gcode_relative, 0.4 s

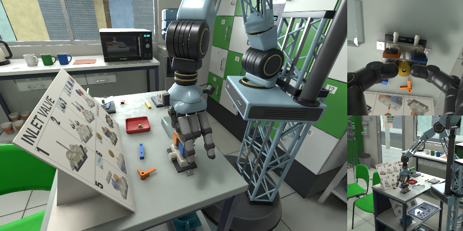R 425 398 101, -1 0 -100, -47 88 0, 18, tips 0 -23 156, 30 107 171, 0 18 158, -30 100 174. Camera 445 834 427, 2 -86 -50, -100 -4 2

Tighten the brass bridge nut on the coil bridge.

G91 G1 X1.9 Y0.0 Z-0.5 A0.0 B-0.1 C-40.0 S2.6
M100 (index) 0.0 -1.9 0.5
M100 (ring) 0.0 -1.0 0.8
